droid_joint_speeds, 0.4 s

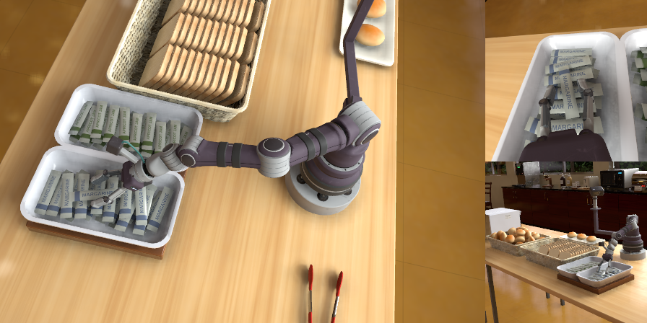R joints -45 86 -68 55 -29 -13 -122, 465 178 775, 75 27 -61, 34 -94 0, 40. Camera 228 545 1643, -3 -51 -86, -97 -18 14

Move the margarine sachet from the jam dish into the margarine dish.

[-0.08, -0.14, -0.07, 0.19, -0.12, -0.03, -0.08, 0.56]
